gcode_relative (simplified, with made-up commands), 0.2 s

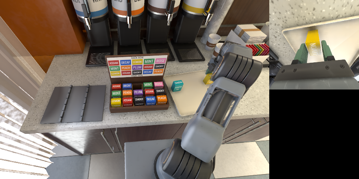R 522 -348 68, 0 0 -100, -99 -14 0, 43. Base. Head -4 53. Camera 14 161 645, 60 -4 -80, -7 -100 0

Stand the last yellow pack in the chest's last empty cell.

G91 G1 X0.6 Y0.0 Z-4.8 A-0.5 B0.3 C-0.2 S30.2
